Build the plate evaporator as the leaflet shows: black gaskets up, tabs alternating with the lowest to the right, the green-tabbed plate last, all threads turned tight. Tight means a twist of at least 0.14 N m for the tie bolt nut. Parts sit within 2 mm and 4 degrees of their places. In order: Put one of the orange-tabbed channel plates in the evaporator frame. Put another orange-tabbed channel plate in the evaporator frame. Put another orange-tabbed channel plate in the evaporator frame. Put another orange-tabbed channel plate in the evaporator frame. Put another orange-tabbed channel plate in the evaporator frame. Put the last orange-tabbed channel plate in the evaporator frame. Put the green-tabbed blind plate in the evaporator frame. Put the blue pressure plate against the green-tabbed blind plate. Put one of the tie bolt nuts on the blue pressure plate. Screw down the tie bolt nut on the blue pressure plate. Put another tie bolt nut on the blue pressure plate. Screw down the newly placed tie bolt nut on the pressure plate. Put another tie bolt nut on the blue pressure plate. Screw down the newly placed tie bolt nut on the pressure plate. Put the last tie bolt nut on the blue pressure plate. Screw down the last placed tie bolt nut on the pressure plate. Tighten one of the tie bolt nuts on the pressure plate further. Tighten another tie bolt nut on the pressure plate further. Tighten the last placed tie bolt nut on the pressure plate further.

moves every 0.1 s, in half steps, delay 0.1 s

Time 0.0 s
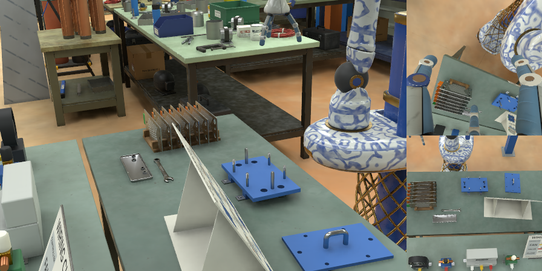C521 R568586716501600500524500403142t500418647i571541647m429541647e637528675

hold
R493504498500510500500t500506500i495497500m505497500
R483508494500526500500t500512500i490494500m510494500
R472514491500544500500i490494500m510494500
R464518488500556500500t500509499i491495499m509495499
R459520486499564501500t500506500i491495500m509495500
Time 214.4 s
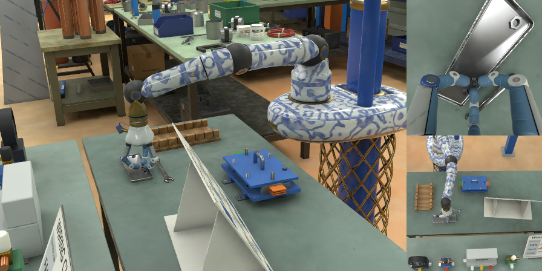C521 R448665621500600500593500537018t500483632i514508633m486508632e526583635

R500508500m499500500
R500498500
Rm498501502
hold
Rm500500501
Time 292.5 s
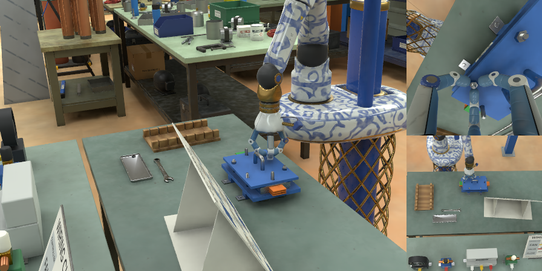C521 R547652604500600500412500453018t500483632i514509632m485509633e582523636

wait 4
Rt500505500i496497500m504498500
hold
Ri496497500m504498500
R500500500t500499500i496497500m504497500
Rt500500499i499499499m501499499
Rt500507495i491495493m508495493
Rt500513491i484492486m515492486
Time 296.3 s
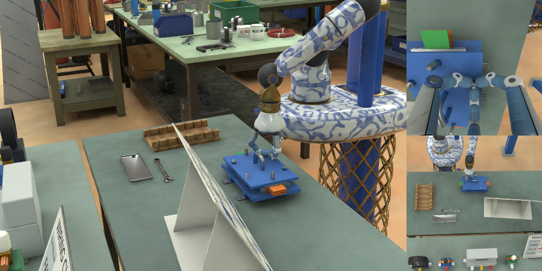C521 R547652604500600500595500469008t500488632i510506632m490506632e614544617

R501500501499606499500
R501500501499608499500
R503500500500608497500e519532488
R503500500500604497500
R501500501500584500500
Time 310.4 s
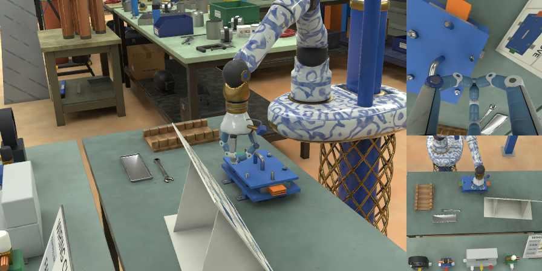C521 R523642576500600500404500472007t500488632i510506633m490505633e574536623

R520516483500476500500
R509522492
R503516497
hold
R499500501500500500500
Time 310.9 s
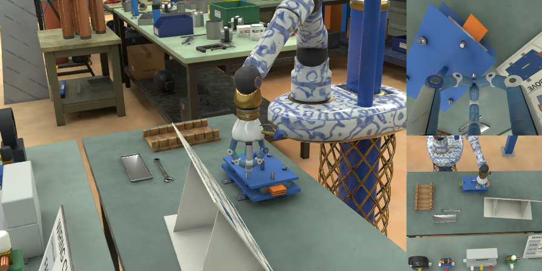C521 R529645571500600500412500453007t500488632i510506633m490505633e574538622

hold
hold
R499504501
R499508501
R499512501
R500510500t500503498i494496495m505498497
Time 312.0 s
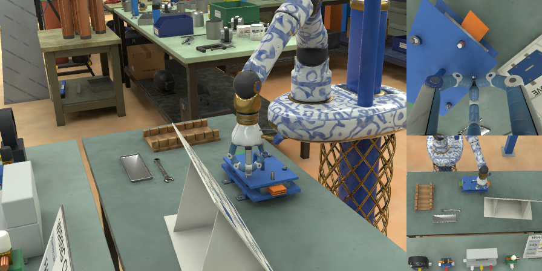C521 R528649571500600500412500453008t500488632i511506632m491505632e573540621

hold
R500500503
hold
hold
hold
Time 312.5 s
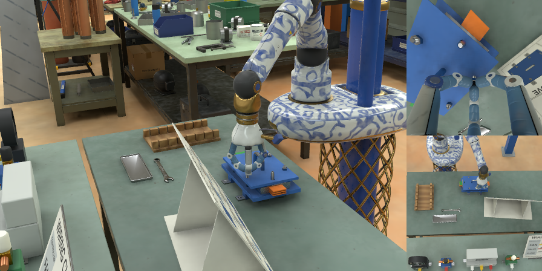C521 R528648572500600500412500453008t500488633i511505632m491505632e574539621

R500502500
R500504500
R500506500
R500508500
R500508500
R501506501
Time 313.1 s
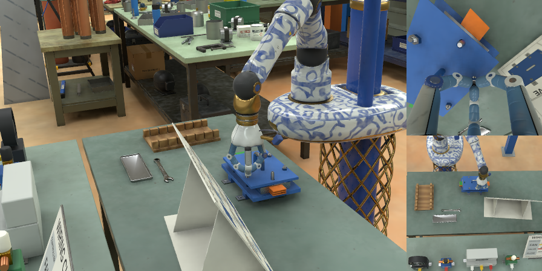C521 R528650572500600500412500453008t500488633i511506632m490505632e573540620

R501506501
R501506501
R501506501
R501508501
R500500500
hold
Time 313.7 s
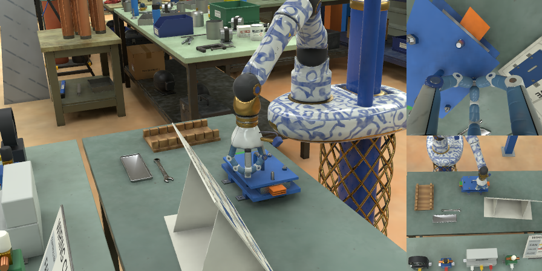C521 R528650572500600500412500453008t500488632i510506632m490506633e573540620

hold
hold
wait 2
R501500501499548499500
R503502503499598499500t500507495i489494492m510494493e534512481
R504502502499620499500t500512491i483491485m516490486
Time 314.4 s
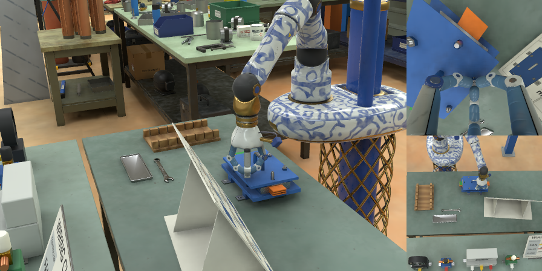C521 R528650572500600500406500465008t500488632i511506632m490506633e574541620

R503500500499622499500t500515489i480489482m519488483e543520476
R503502500499624499500
R503502500499624499500i480488481m519488482
R503502500499624499500
R504502502499624499500
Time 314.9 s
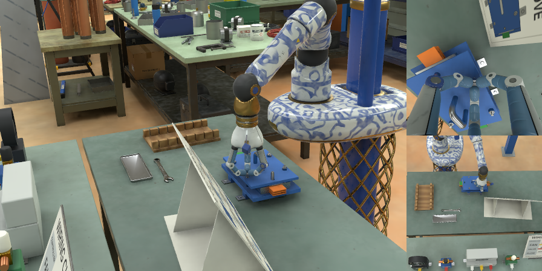C521 R528650572500600500435500576007t500489632i511506632m490506633e585547613

R504502502499622499500
R504502502499622499500
R504504502499624499500
R504504502500622497500
R504504502500622497500
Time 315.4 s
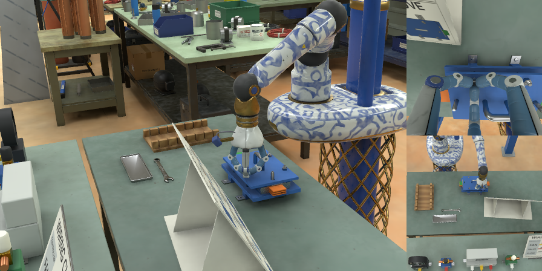C521 R528650572500600499530501595007t500488633i511506632m490506633e590551610

R504504502500622497500
R504504502499624499500
R504504502500624497500
R506506503500624497500
R506506503500624497500
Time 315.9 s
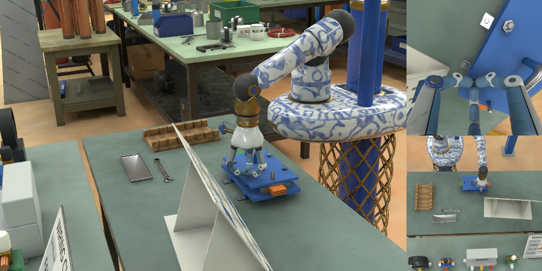C521 R528650571500600500600500504007t500488633i510505632m490505633e595558607

R506506503500624497500t500516488i480490482
R506506503500624497500
R507506502500622497500e516532490
R507506502499622499500
R508506503499622499500
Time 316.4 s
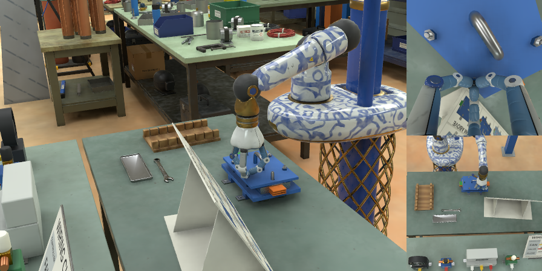C521 R527650571500600500547500412007t500488633i510506632m490506633e599565604

R508508503499624496500
R507508502499624496500
R507508502499622499500e512532492
R507508502499624499500e517540492
R507508502500614497500t500511491i485491487m516490487e511532495
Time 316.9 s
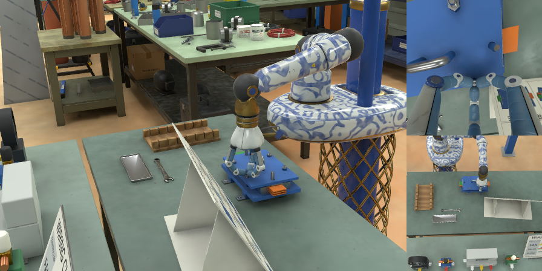C521 R527650572499600500441499420008t500489632i510507632m490507633e602572603

R507508502500574497500t500504497i494496496m506496496
Rt500499500i500499500m500499500
Rt500498500i501500500m499500500
Rt500496501i502500500m498500501
R506506500500500500500t500496501i503501500m497500501
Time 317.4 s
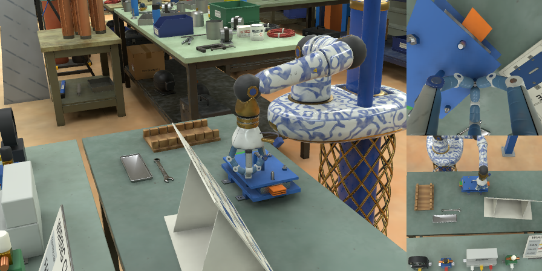C521 R528650572500600500412500453009t500489632i510508632m489508632e602574602

Rt500495500i504502500m496501501
Rt500497500i504502500m496501501
Ri501501500
Rm499500500
R499500501500492500500
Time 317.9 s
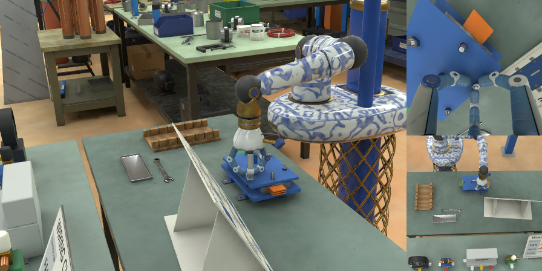C521 R529651572500600500412500453019t500484633i515509632m484510634e603574602

R499500501500450500500m501499499
R499500501500406500500
R500498503501382501500t500499500i500499500e496488501
R501502504501378501500
R503500500499378501500
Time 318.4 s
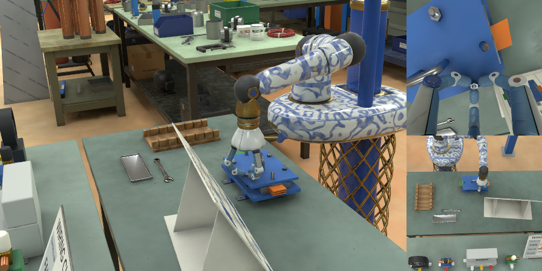C521 R528651572500600500461500408018t500484632i514509632m484509633e601571603

R501500499500376500500m502500500
R500498500501376501500
R500498500501376501500
R500498500501378501500e494482506
R499500501500378503500
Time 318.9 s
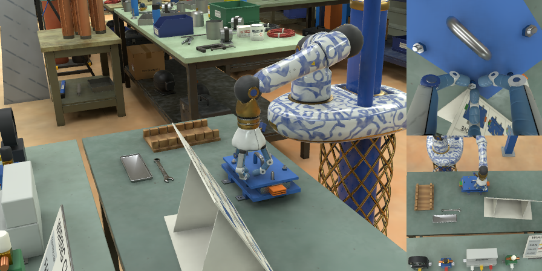C521 R529651572501600500566500425018t500483633i514508632m486509633e599565604

R500500500500378503500i501500501m499500500
R500498500501378501500
R498500504503376503500
R500502503500376503500t500501500e491478508
R500500500500376503500
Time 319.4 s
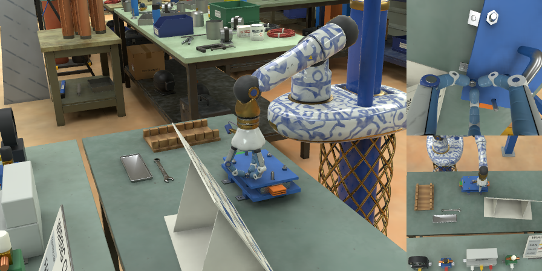C521 R528651572500600500596500527019t500482633i514508633m485509633e596559607

R500500500501376501500
R500498500501380501500
R500498500501378501500
R499498501501378501500
R499498501501376501500e478478512
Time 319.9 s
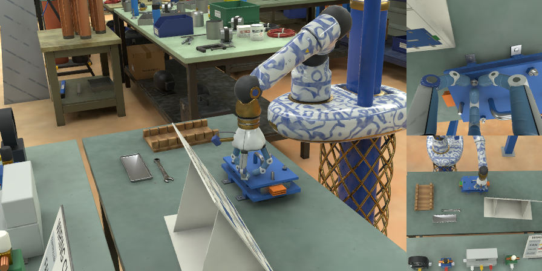C521 R529651572500600500528500596018t500483633i515508633m485509633e592553609

R500498500501378501500
R500500500501376501500m500501500
R500502503500378500500
R499500501499378501500
R500500500500378503500
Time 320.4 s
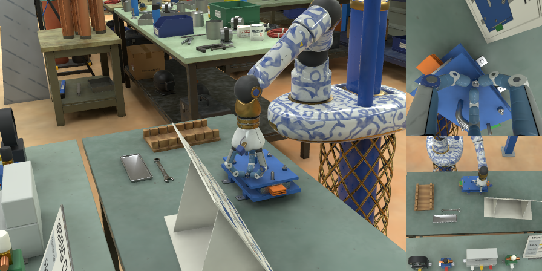C521 R528651572500600501425500567018t500483633i515509633m485509633e585547613

R500498500501378501500t500503500i497499500m502499500
R499498501501378501500t500505500i495497500m504497500e473486515
R499498501501386501500t500505500
R500498500501426501500t500505500i495497500m504497500
R500500500t500505500i500500499m500500499
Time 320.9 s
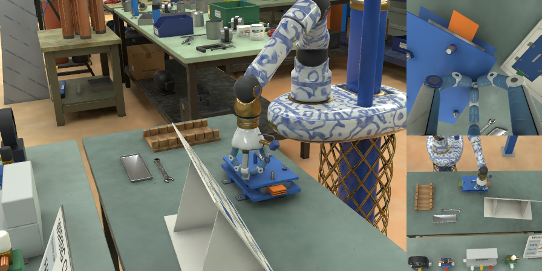C521 R528651572500600500410499457011t500488633i512507634m487507633e577542618

R500502500501496499500t500505500m500501499
Rt500502497i494496495m506498496
Rt500507493i485491489m514492490
R500500500500508500500t500510491i482490487m518490487
R501502501499548499500t500509493i485492489m515492489
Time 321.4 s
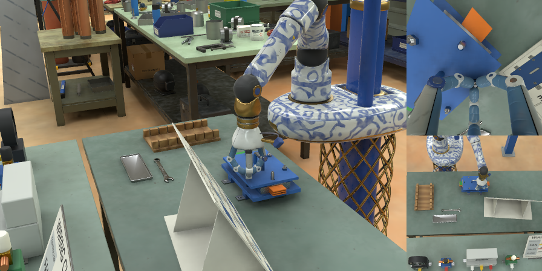C521 R528651572500600500412500452008t500490632i511506632m488506632e577542618

R501502501499592499500t500510493i484492489m516492489
R501502501499616499500t500510492i483492488m516492488
R501502501499620499500t500511492i483491487m517491487
R503502503499622499500t500511491i482491486m517491486
R503502503499622499500
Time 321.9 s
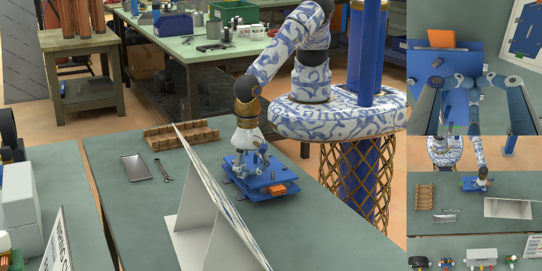C521 R528651571500600500407500537007t500490632i511506633m489506632e583546614

R503504503499620499500t500512490i480490484m518490485
R504504504500620497500e532528481
R504504504500620497500t500513489i479490483m519490484
R504504504500622497500t500514488i478490482m520490483
R506504503499622499500
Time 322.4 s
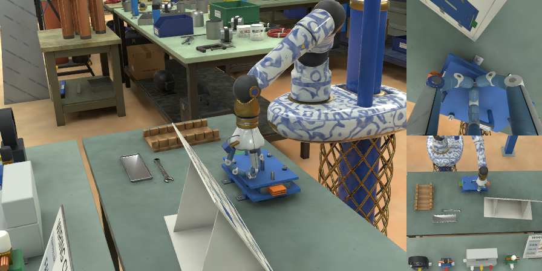C521 R528651571500600500479500598007t500490632i511505633m489505632e589551610

R507504504499620499500
R507504504499620499500
R508504503500620497500
R508504503500620497500e523532486
R508504503500620497500e523532486
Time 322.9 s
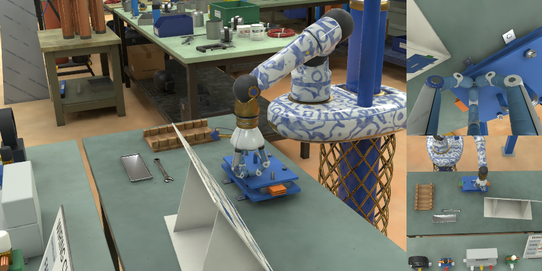C521 R527651571500600500584500555008t500489632i511504633m489504633e595558607

R508504503499622499500e520528489
R507504502499622499500e517526492
R507504502500620497500
R508506503500620497500
R508506503497620497500
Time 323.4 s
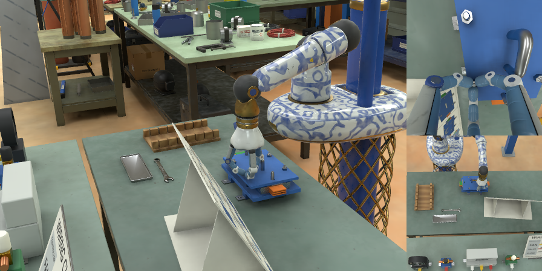C521 R527651572500600500587500450008t500489632i511504633m489504633e598565605

R510506502499620499500t500516487i479492482m521491482
R508506500500620497500e513528493
R508506500500612497500t500512491i484494488m517492487
R508506500499572499500t500504497i494497496m506497496
R507506502499530499500t500499500i501500500m500499500
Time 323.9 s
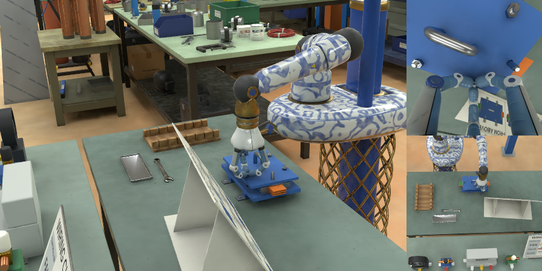C521 R528651572500600500503500400008t500490632i510505633m488505633e601570603

R506506500t500498500i502500500m499500500
Rt500497500i503500500
Rt500496501i503501501m499501501
Rt500495501i504502501m498502501
R503502500i503502500m498502501
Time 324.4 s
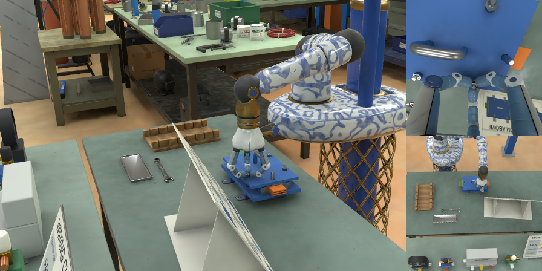C521 R528651572500600500497500400013t500486632i512505633m485506633e601570603

Rt500498500m499502500
hold
R500500500500492500500
R500500500500452500500
R500498500501408501500m501499500
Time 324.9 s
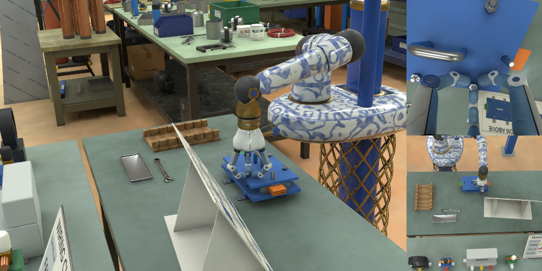C521 R529652572500600500503500400019t500483632i515507633m483508633e601569603

R499498501501386501500e496484504
R499498501501382501500
R500500500501380501500
R500500500501380501500i500501500m501500499
R500498500501382501500e491480505
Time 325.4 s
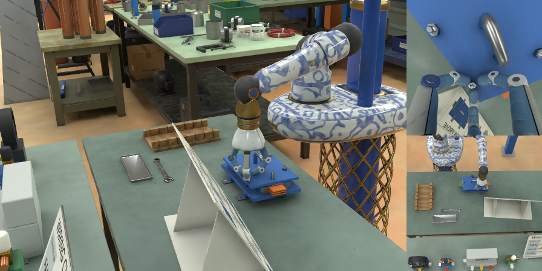C521 R528652572500600500588500452018t500483632i515507633m484507633e598564605

R500500503501382501500
R500502503499378501500i504499501
R500500500499380501500
R500498500501380501500
R500498500501382501500e487480510
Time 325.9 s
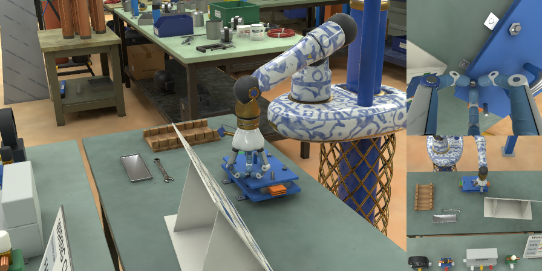C521 R528652572500600500583500555018t500483633i515508633m485508632e594557607

R500500500500380503500
R500500500500380503500
R499498501501382501500m500501500
R499498501501382501500
R500498500501382501500
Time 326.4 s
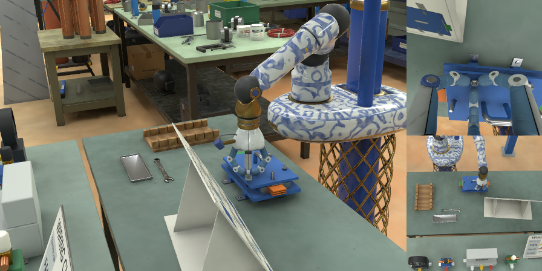C521 R528652572500600500501500600018t500483632i515508633m485508632e591552610

R500500503501382501500
R498502504500380500500m500503501e477480514
R499500501500380503500i499500500
R500500500500380503500
R500498500501382501500t500503500i497499500m502499500
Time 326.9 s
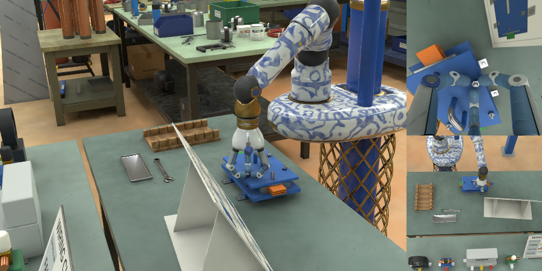C521 R528652572499600500407499537018t500483632i515508633m485509633e583545614

R499498501501382501500t500505500i495498500m504497500
R500498500501386501500m504497500
R500500500500428500500t500504500i495497500m504497500
R500500500500472500500t500504500i500500499m500500499
Rt500504500i501500499m499501499
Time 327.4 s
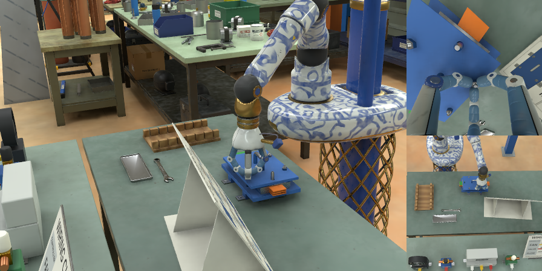C521 R528651572500600499412500453009t500489632i511507633m488506633e577542618

R501500501501500499500t500502499i495497497m505498497
Rt500506495i487492491m514493491
R500502500500500500500t500504495i489493493m511494493
Rt500502498i493496496m507496496
Ri492497496m508497496
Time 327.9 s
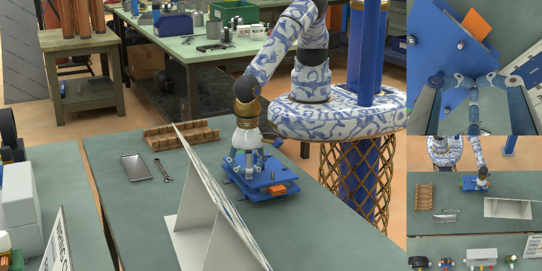C521 R528651572500600500412500452008t500490632i511506632m488506632e577542618

R501502501500508500500t500503497i491496495m509496495
R501502501500548500500t500504497
R501504501500592497500
R501504501500616497500i490496494
R501504501499622499500t500505497i489496493m510495494e536524480
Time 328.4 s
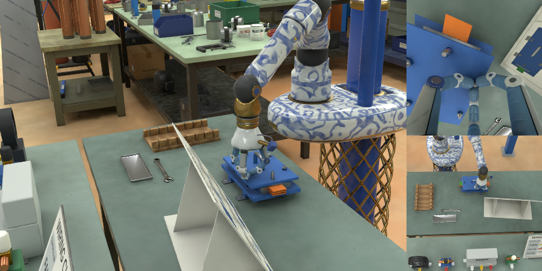C521 R528651571500600500400500505008t500490632i511506633m489506632e580544615

R501504501499622499500t500506496i488496492m511495493
R503504503499622499500i487495492
R503504503499620499500i486495491m512494492
R503504503499620499500t500507495
R504504504500620497500i485494490m513494491
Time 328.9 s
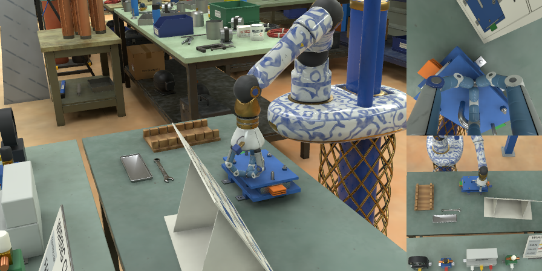C521 R528651571500600500458500591008t500490632i511505633m489505632e588550611

R504504504500622497500t500508494i484494489m513494490
R506504503500620497500
R506504503499620499500t500510493i483494488m514494489e529530484
R506504503499622499500t500511492i482494487m515493489
R506504503499622499500
